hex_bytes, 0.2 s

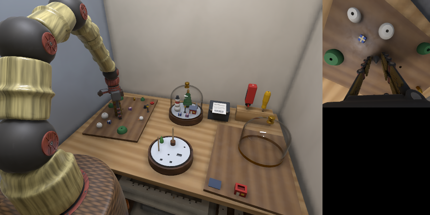R -284 633 919, 0 100 0, -37 0 93, 34. Base. Camera 668, -2 54 84, 100 3 0

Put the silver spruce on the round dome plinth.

801802808800800800DF3800800800
